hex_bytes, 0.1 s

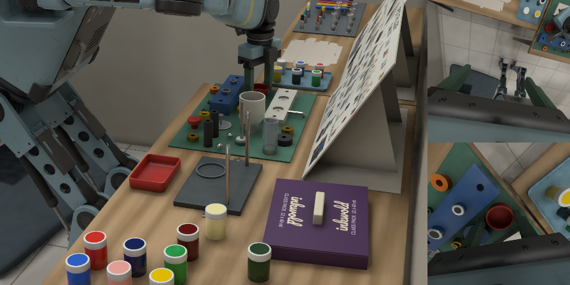R 118 680 1672, 1 100 -2, 70 0 71, 60. L 19 347 1951, 0 100 0, -26 0 -96, 110. Camera 703, 0 45 89, 100 -1 0

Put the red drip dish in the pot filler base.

8008008008008008008EC800800800800800800000
